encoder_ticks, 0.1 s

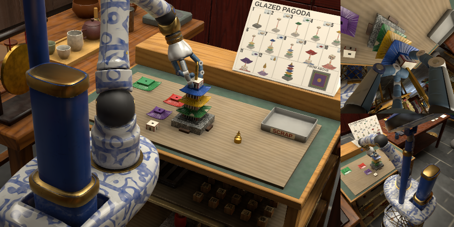R joints -40 30 -35 101 -12 59 105, 508 -5 981, 0 -46 -89, 1 -89 46, 45, tips 0 16 120, 33 19 147, -32 18 147. Torso joints 523. Base. Camera -944 -722 1777, 76 42 -50, 50 -87 4
1592,2391,1655,3194,1910,2716,3243,45,0,16,120,33,19,147,-32,18,147,523,0,0,2048

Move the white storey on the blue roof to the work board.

1592,2390,1655,3194,1910,2716,3244,38,0,16,121,25,15,146,-23,13,147,523,0,0,2048
